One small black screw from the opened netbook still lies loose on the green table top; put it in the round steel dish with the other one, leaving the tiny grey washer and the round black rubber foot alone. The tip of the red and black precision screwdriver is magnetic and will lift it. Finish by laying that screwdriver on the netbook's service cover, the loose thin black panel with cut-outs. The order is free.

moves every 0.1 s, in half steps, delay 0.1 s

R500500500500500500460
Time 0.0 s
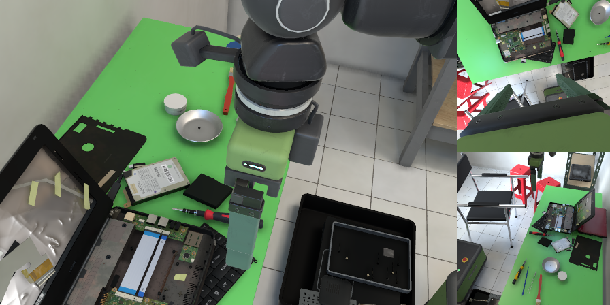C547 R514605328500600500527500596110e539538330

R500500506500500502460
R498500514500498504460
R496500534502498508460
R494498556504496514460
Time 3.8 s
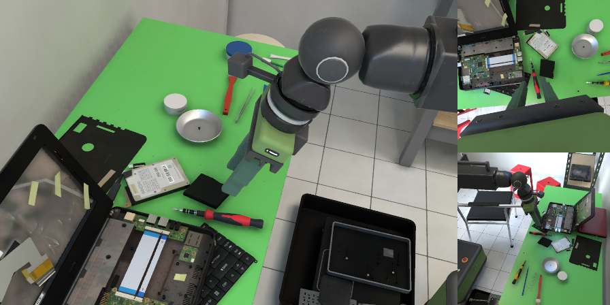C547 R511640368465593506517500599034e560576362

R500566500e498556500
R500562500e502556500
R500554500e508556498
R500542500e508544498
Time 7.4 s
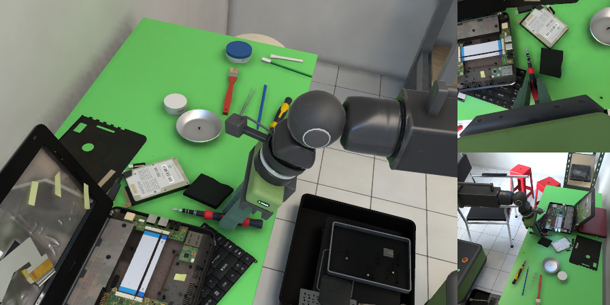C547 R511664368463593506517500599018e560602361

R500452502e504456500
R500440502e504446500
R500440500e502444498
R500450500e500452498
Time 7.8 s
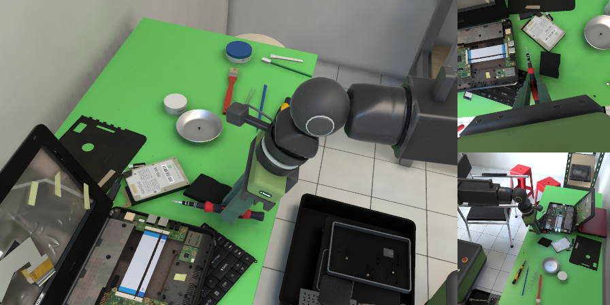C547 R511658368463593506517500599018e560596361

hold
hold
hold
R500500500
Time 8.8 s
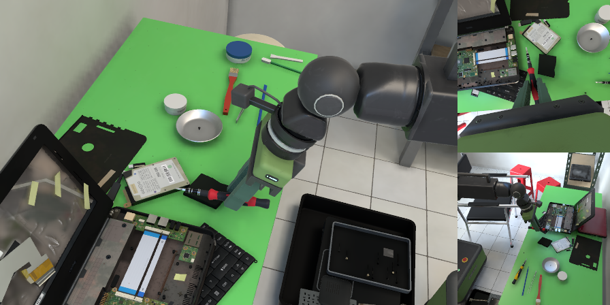C547 R513652370464593506517500599018e562590362

R584504556500500492500
R600506568498500492500
R610506572498500490500
R612508574498500490500
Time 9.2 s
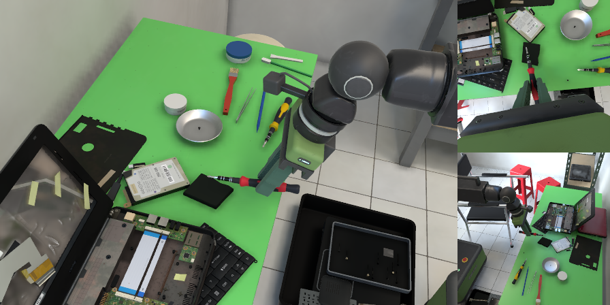C547 R527653379467594506517500599018e572589369

R610508574500500488500
R606510572500500486500
R594512564498500480500
R576514552496500476500
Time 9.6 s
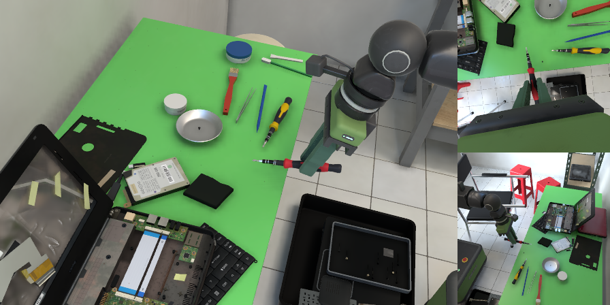C547 R547654391473596505517500599018e587589380

R548512534496500474500
R522510518498500478500
R506506508500500484500
R500502502
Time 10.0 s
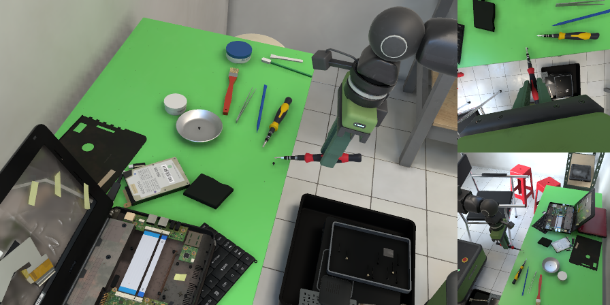C547 R555656397486599502517500599018e588590387

hold
hold
hold
R498500500498500496500
R498502500498500492500
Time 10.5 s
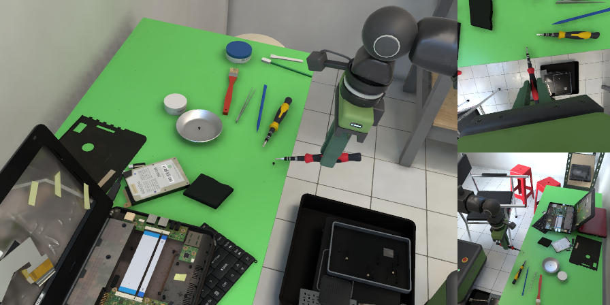C547 R555656397489599502517499599018e586590387

R496502500498502490500
R496502502498502488500
R498502500498500488500
R498500502498500490500
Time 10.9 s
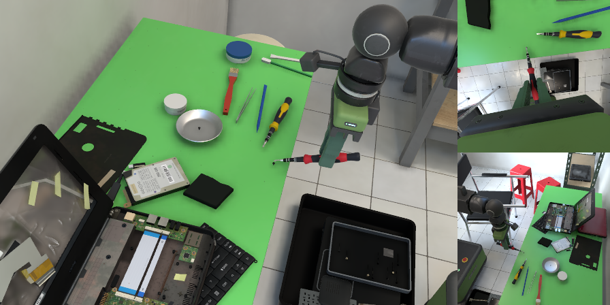C547 R554656397494600501517500598018e582590388

R498500500
hold
hold
hold
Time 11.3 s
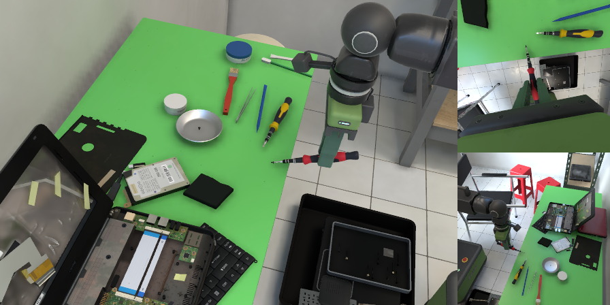C547 R554657397498600500517500598018e579590389

hold
hold
R500494500
R500484500e498484500
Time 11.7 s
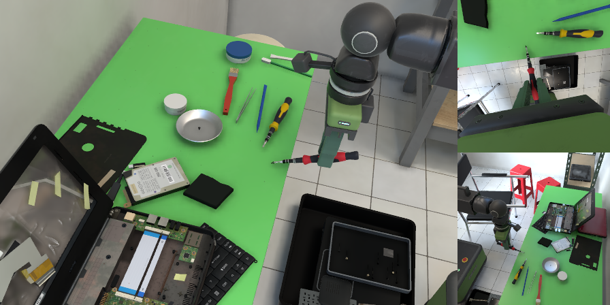C547 R554657397498600500517500598018e579590389

R500472500e498474500
R500472500e498474500
hold
hold
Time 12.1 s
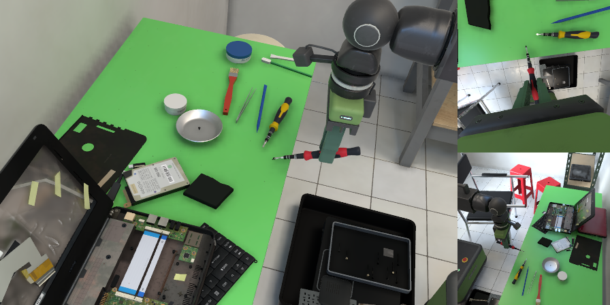C547 R554653397498600500517500598018e579586389

hold
hold
hold
hold
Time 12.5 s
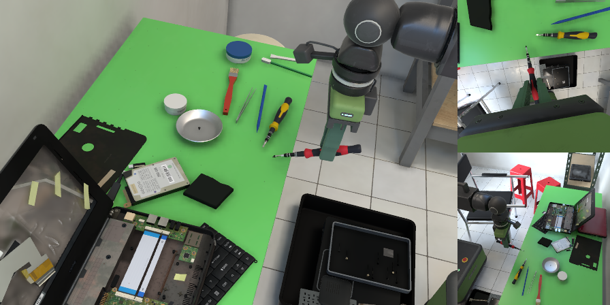C547 R554652397498600500517500598018e579585389

hold
hold
R498500502500500504500
R496500504502500512500
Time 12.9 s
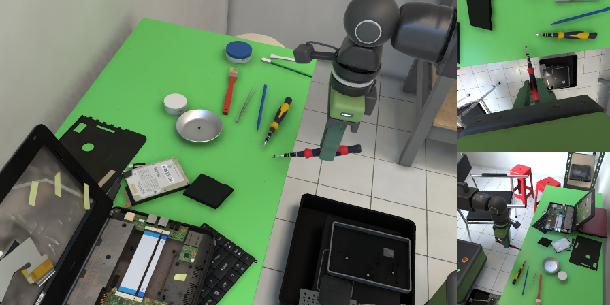C547 R554652397498600500517500598018e579585389

R490496510504500522500
R484492514504500530500
R468490524504500528500
R452492532504500520500
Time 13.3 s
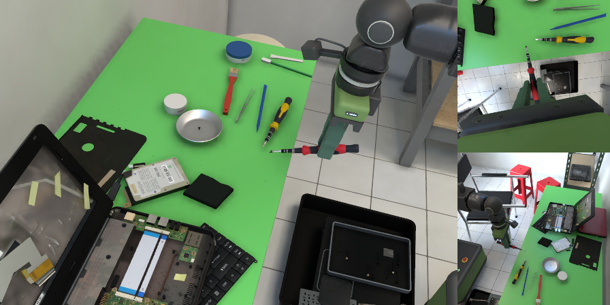C547 R553652398488599502517500599018e584585388

R434498542502500508500
R426502548500500498500
R422504550498500492500
R422504550498500490500
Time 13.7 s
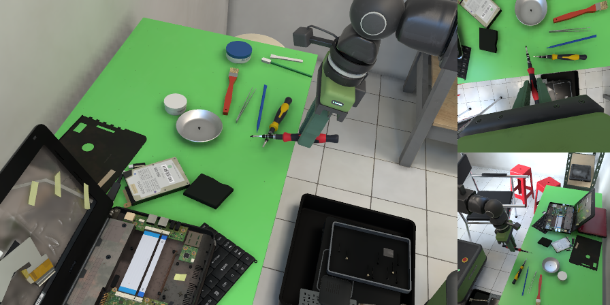C547 R543651405481598503517500599018e579585394

R424504546498500488500
R432504542498500486500
R446504530498500478500
R466502520496500472500
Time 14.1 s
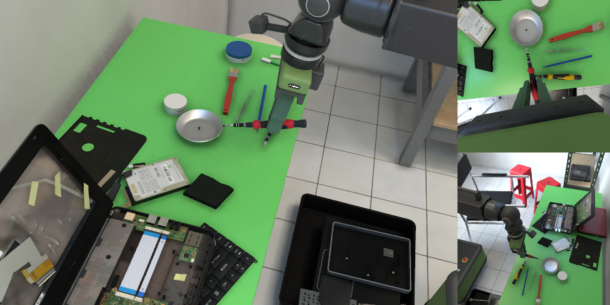C547 R530652413488599502517500599018e562585403

R486500508496500472500
R500498502498500478500
R510500498
R514500498500500494500
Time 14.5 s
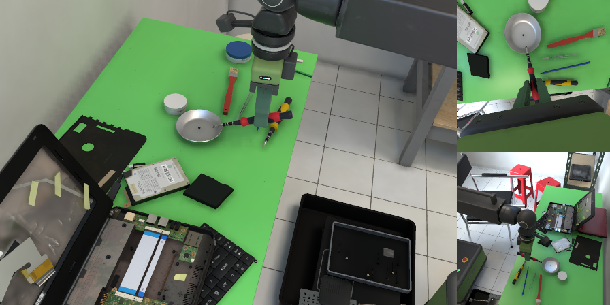C547 R526652416503600499517500599018e547585407

R516500498
R518500498500500502500
R518500496500500508500
R520500498502500516500
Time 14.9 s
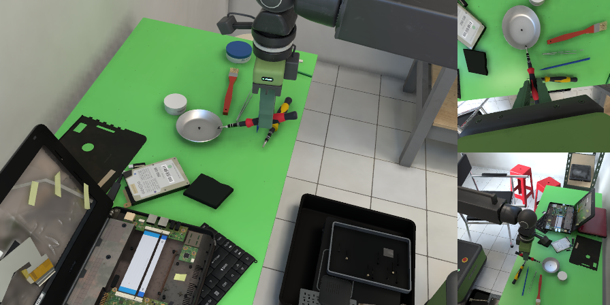C547 R529652415505600499517500599018e548585407

R518498498504500522500
R514498498504500522500
hold
R502498500
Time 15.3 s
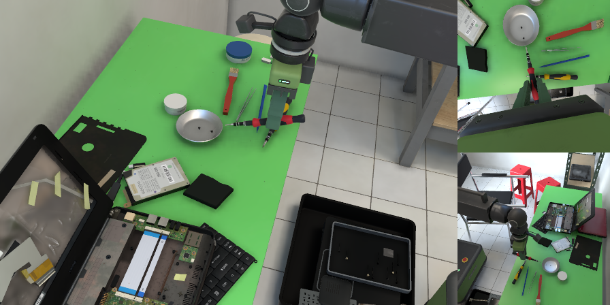C547 R532652415495600501517500599018e559585405

R500500500500500502500
hold
hold
R490498500500498502500
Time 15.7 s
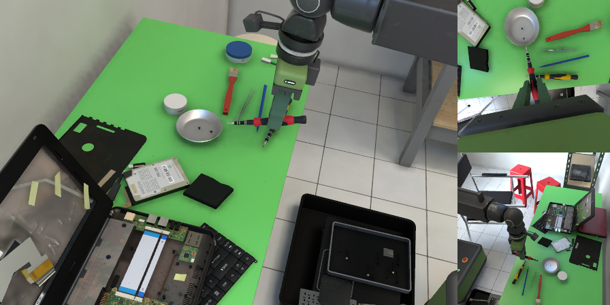C547 R532652415492600502517500599018e561585404

R476498498500498504500
R452498492500496508500
R428498488500494512500
R402494484500492518500
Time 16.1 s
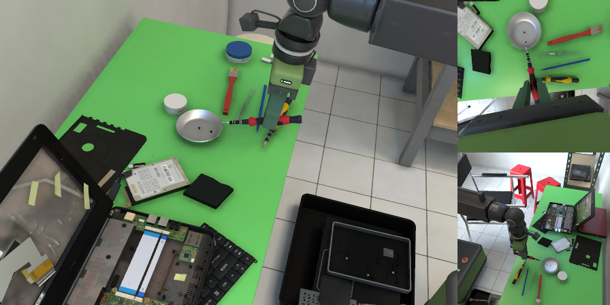C547 R529652414490599502516500599018e559585404

R382492480502492520500
R370488478502492522500
R364488476502490524500
R364484474500490526500
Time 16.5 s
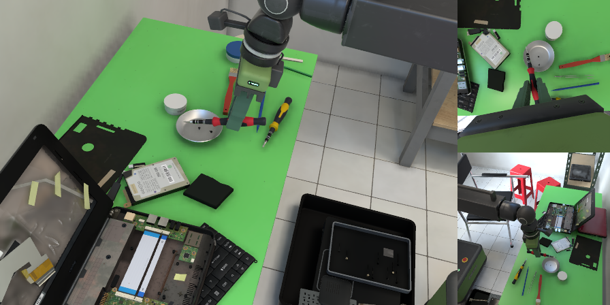C547 R510651412479598502511501599018e547585402

R364482472500490526500
R366480474500490526500
R364478472502490524500
R366478472502488526500
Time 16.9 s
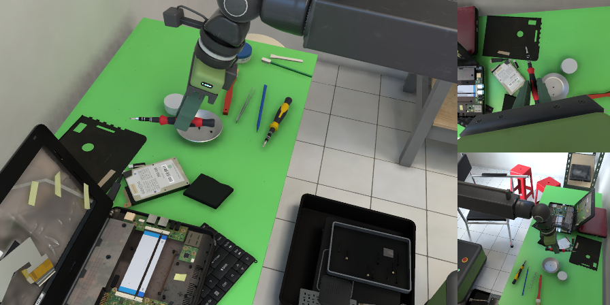C547 R487648408466594501505501600018e534585400

R370476472502490524500
R384476474500490522500
R400476476500492520500
R428482482500494516500
